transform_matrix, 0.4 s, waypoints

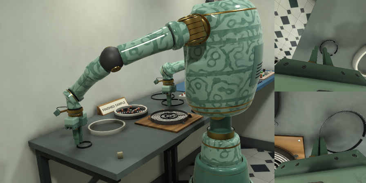R 387 -267 28, -1 -1 -100, 13 -99 1, 3. L 517 412 38, 1 0 -100, 15 -99 0, 16. Base. Camera -381 1354 551, 51 -83 -23, -86 -51 -7
right matrix: 0.991 0.130 -0.006 0.387 0.130 -0.991 -0.008 -0.267 -0.007 0.007 -1.000 0.028; gripper: 0.003
left matrix: 0.989 0.145 0.008 0.517 0.145 -0.989 -0.002 0.412 0.008 0.003 -1.000 0.038; gripper: 0.016
base: 0.000 0.000 0.000

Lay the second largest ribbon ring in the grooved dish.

right matrix: 1.000 -0.004 -0.012 0.378 -0.004 -1.000 -0.004 -0.221 -0.012 0.005 -1.000 0.087
